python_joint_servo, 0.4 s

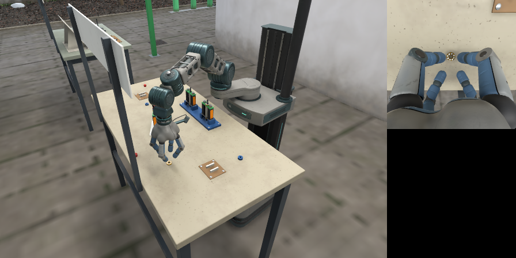R joints 19 -41 47 64 0 69 -16, 677 137 60, 0 0 -100, 78 63 0, 40, tips 0 -30 158, 30 0 157, 0 30 158, -30 0 158. Torso joints 575. Base. Camera 1042 829 732, -48 -66 -58, -80 60 -2
arm.servo_j([0.324, -0.714, 0.821, 1.111, -0.006, 1.210, -0.286])
arm.gripper.move(0.040)
arm.move_thumb(0.000, -0.030, 0.158)
arm.move_index(0.030, 0.000, 0.157)
arm.move_middle(0.000, 0.030, 0.158)
arm.move_ring(-0.030, 0.000, 0.158)
torso.move(0.575)
base.move(0.000, 0.000, 0.000)

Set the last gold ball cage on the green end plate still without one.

arm.servo_j([0.337, -0.727, 0.872, 1.152, -0.005, 1.117, -0.285])
arm.move_thumb(0.000, -0.029, 0.158)
arm.move_ring(-0.030, 0.000, 0.157)
